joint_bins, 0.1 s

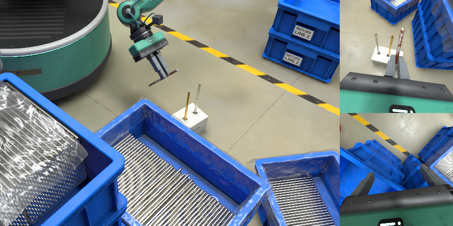R joints 82 16 -83 91 -97 95 -106, 577 11 466, 0 0 -100, 0 100 0, 110. L joints 2 73 -64 125 -21 -79 -58, 362 453 225, 64 47 -61, 60 -80 2, 7. Torso joints 134. Camera 1187 323 977, -66 12 -74, 12 99 6

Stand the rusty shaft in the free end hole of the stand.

128 128 128 128 128 128 128 255 127 124 127 121 110 128 132 0 128
